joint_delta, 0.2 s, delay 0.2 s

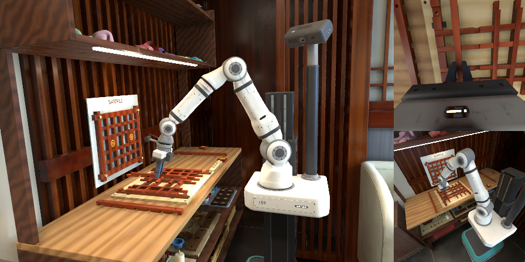R joints 66 21 113 -8 32 27, 261 -485 74, 4 -26 -97, -100 -6 -2, 13. Torso joints 401. Base. Camera 1335 142 455, -92 -37 -15, -37 93 -5

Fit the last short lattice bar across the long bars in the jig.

R557504545498453452487 B500500500
